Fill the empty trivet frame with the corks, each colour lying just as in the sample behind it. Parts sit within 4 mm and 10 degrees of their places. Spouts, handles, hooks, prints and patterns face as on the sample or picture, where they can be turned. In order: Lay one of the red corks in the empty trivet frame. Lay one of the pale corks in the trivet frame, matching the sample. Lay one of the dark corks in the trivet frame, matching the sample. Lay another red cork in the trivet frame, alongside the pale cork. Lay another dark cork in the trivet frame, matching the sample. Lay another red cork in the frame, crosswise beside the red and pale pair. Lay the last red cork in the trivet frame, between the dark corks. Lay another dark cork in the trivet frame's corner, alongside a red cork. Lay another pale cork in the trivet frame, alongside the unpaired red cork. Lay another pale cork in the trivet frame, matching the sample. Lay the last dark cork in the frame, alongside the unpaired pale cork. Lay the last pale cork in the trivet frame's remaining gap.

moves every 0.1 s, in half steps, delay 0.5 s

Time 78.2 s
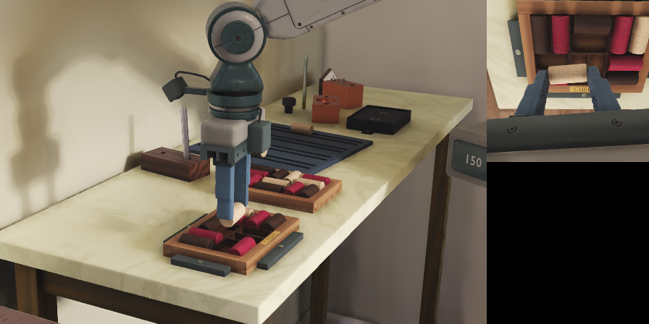C517 R501592489500600500540500591043e583504505

hold
R500504500
R499508499
R499512499e502514493
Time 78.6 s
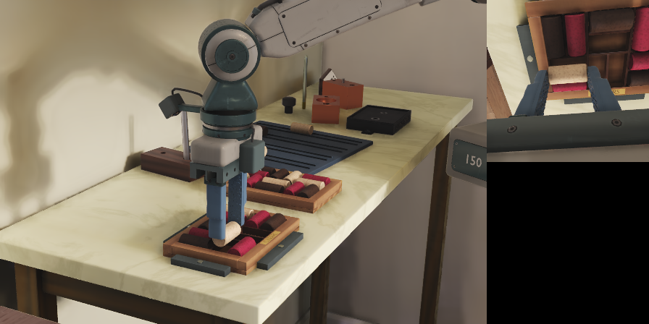C517 R501594488500600500544500590043e582506505

R500514500e502512493
R501516501
R499512501
R499510501
R500504500500500500510
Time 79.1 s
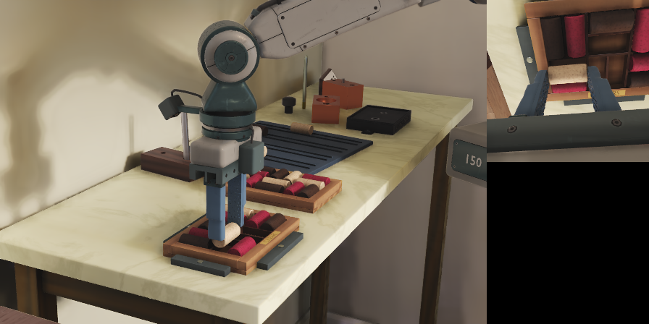C517 R500595488500600500544500590043e582508504

R500502500500500500505
R500498500
R500488500
R500472503500498500500
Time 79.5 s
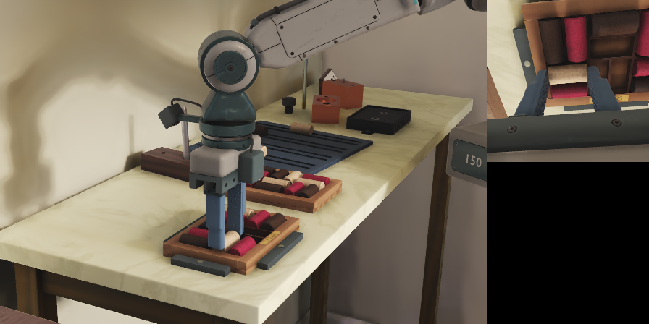C517 R500598488500600500544500590043e581509504

R502460514500490500500
R503456533500480500500
R504462558500470500500
R506468581500464500503
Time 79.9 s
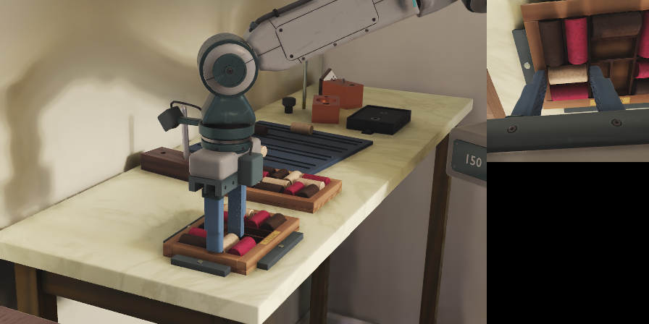C517 R500598488501600500544500590048e581509504

R510478600500462500500
R512484611500460500500e504446540
R510490618500460500500
R510494618501460501500
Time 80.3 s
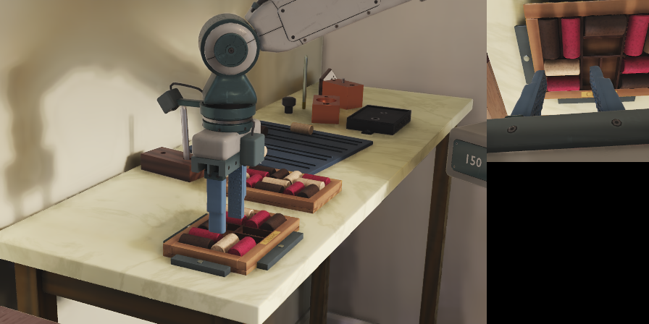C517 R501589494500600500532500595048e583501507

R510498618501462501500
R512500617500462500500
R510500618501460499500
R510500618501460499500e482474557
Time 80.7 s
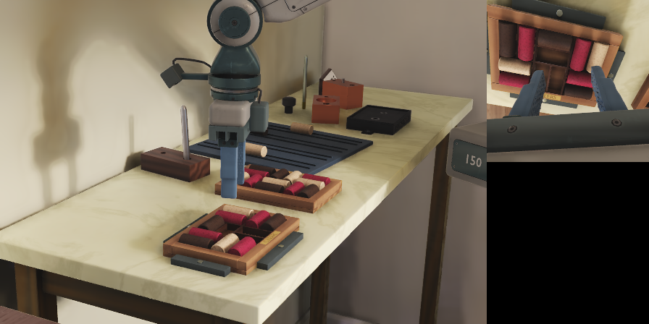C517 R503586513500600500508500600051e583490516

R510500618501462499500e482478557
R510500618500462500500e482480563
R510500618500460500500e481480566
R510500618500460500500e480484567
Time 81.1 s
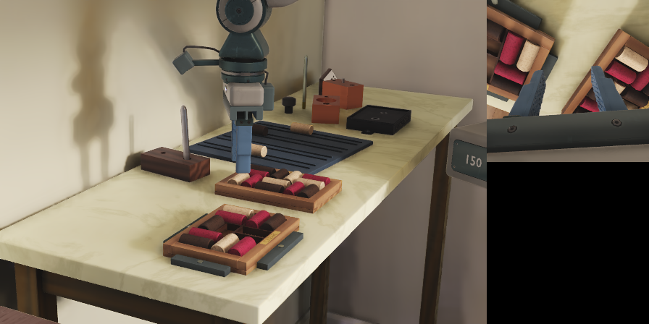C517 R505586537500600499480500598051e580482528

R510504618500460500500
R510510615500462500500
R509514605501462501500
R509520587503462500500
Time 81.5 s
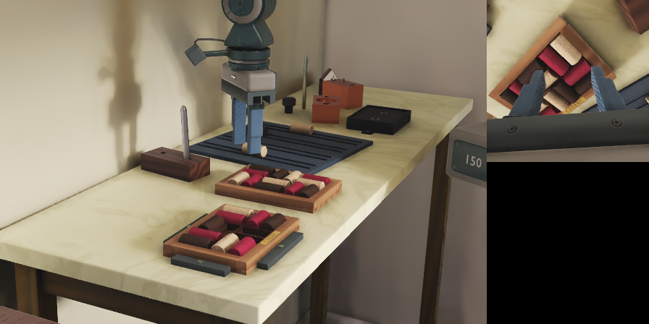C517 R507586561500600500454500589051e576477541

R504524561500466500500
R504528540500474500500
R502518520500486500500
hold
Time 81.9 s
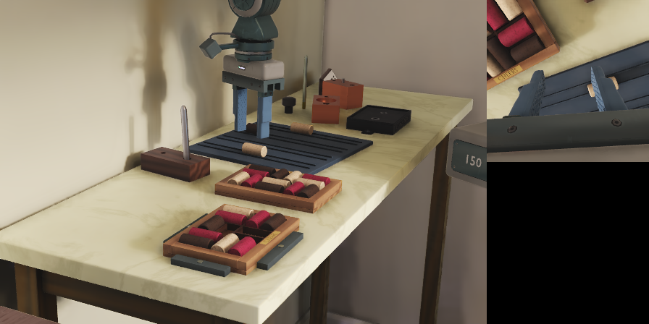C517 R509587585500600499431501573051e572475555

hold
R500500500
R500502500
R500512500
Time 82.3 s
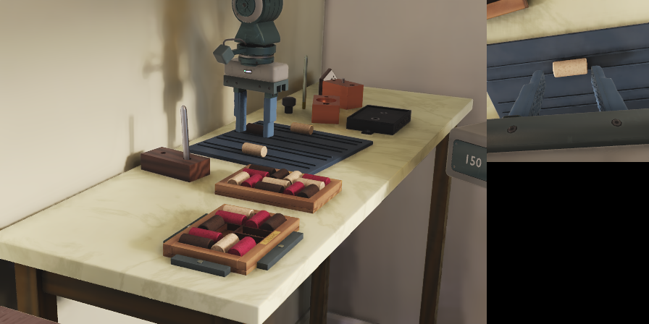C517 R511592597500600500417500556051e568477563

R500522500
R500526500
R500522500
R500512500
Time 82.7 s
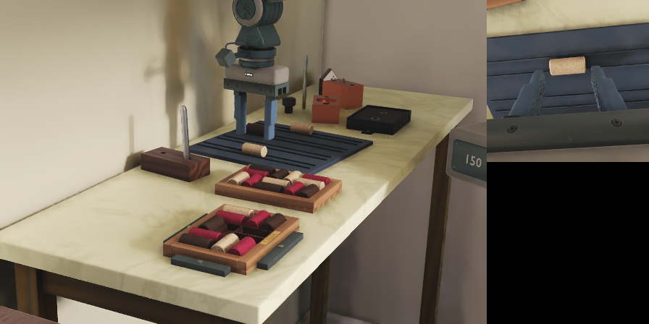C517 R511593597500600500417500555051e568477563

R500504500
hold
R500500500500500500487
hold
